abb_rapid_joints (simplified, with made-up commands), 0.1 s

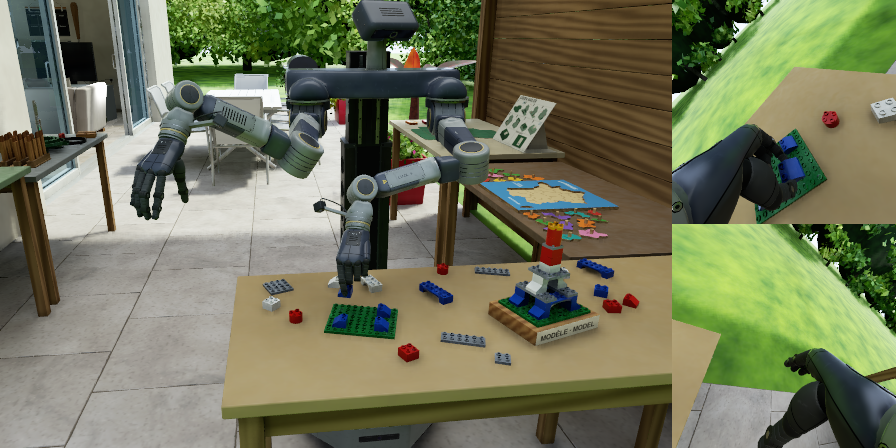R joints 11 85 56 65 -44 -89 -40, 562 -541 297, 0 0 -100, 91 -41 0, 96, tips 15 -12 123, 21 106 124, 4 106 125, -13 107 122, -28 104 102. L joints -9 76 -95 66 44 -62 69, 528 -158 68, 0 0 -100, -95 32 0, 15, tips 14 -26 124, 15 -67 125, 7 -45 63, -10 -43 56, -22 -42 50. Torso joints 519. Base. Camera 1658 -324 632, -94 12 -33, 12 99 0
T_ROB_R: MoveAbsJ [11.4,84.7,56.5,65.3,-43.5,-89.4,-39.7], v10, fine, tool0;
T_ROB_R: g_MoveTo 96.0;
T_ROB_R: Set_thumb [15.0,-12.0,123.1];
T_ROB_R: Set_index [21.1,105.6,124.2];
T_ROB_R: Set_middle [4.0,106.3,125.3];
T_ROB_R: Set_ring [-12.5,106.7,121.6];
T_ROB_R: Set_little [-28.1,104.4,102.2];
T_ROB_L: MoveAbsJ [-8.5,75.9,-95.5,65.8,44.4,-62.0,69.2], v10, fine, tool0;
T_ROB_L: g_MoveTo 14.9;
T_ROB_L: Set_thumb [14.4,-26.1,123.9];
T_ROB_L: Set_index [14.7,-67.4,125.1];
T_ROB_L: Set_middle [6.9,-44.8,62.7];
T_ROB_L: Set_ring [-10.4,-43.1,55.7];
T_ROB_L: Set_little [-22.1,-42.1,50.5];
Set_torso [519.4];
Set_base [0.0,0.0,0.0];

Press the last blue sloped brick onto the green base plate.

T_ROB_R: MoveAbsJ [11.3,84.8,56.4,65.3,-43.6,-89.5,-39.7], v10, fine, tool0;
T_ROB_R: Set_thumb [14.9,-12.0,123.1];
T_ROB_L: MoveAbsJ [-11.4,74.1,-95.8,61.2,42.4,-61.1,71.6], v200, fine, tool0;
T_ROB_L: g_MoveTo 0.2;
T_ROB_L: Set_thumb [15.2,-40.1,120.1];
T_ROB_L: Set_index [16.6,-53.4,121.3];
T_ROB_L: Set_middle [6.9,-44.8,62.6];
T_ROB_L: Set_ring [-10.7,-42.5,56.3];
T_ROB_L: Set_little [-21.7,-42.1,50.4];
Set_base [-0.1,0.2,0.0];
